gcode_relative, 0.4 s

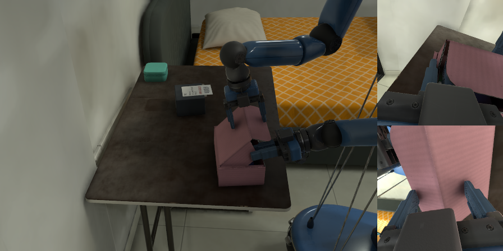R 467 -84 152, -22 3 -98, 96 -15 -22, 86. L 476 26 112, 97 -9 -23, -8 -99 7, 14. Camera 763 883 828, -10 -82 -57, -99 15 -4

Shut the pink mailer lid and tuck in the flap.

T1 G91 G1 X0.0 Y0.0 Z0.0 A0.0 B0.0 C0.0 S85.7
T2 G91 G1 X-47.4 Y14.4 Z2.5 A0.0 B0.0 C0.0 S13.8
